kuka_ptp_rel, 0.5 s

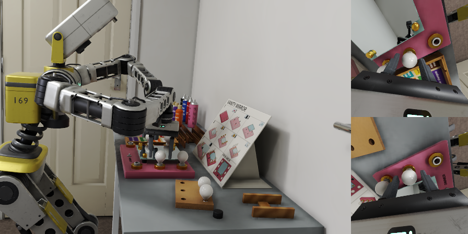R joints 81 45 -79 112 -94 97 167, 407 -165 77, 0 0 -100, -98 19 0, 57. L joints 108 31 -111 108 -78 75 -59, 404 99 78, 0 0 -100, -75 66 0, 52. Torso joints 311. Base. Camera 205 -1303 430, 21 96 -18, 98 -19 8

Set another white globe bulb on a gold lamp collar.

R: PTP_REL {A1 6.11, A2 1.42, A3 4.30, A4 -5.20, A5 6.20, A6 6.98, A7 -16.67}
R: GRIP(57.9)
L: PTP_REL {A1 5.75, A2 4.12, A3 2.67, A4 -4.95, A5 6.56, A6 7.52, A7 7.07}
